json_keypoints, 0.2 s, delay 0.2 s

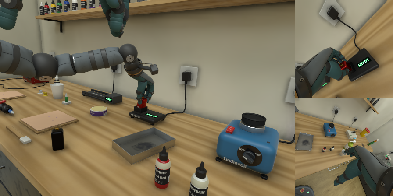R 383 43 309, 0 0 -100, 100 0 0, 96, tips 15 -12 123, 21 106 124, 4 106 125, -13 107 122, -28 104 102. L 533 533 74, -10 17 -98, -72 -70 -5, 24, tips 15 -30 123, 21 -69 125, 3 -69 126, -12 -63 122, -28 -64 109. Camera 448 -190 286, 14 95 -27, 99 -13 5
{"right": {"points": [383.1, 42.9, 428.7, 324.5, 43.0, 309.0, 440.5, 42.8, 308.4], "thumb": [14.9, -12.0, 123.1], "index": [21.1, 105.6, 124.2], "middle": [3.9, 106.3, 125.3], "ring": [-12.6, 106.7, 121.6], "little": [-28.2, 104.3, 102.2]}, "left": {"points": [544.5, 512.8, 191.7, 517.2, 518.3, 72.9, 548.6, 548.7, 75.2], "thumb": [15.2, -30.0, 123.4], "index": [20.9, -68.6, 125.1], "middle": [3.3, -69.0, 125.7], "ring": [-12.3, -63.1, 121.6], "little": [-28.0, -64.5, 109.0]}}

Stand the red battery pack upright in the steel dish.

{"right": {"points": [378.1, 47.9, 430.0, 320.0, 47.5, 310.0, 436.0, 47.5, 309.9]}, "left": {"points": [495.5, 568.8, 198.8, 505.3, 542.4, 81.3, 525.5, 562.9, 81.9], "thumb": [19.6, -62.7, 108.8], "index": [20.2, -47.2, 117.9], "middle": [4.0, -56.6, 121.2], "ring": [-12.4, -63.8, 121.7]}}
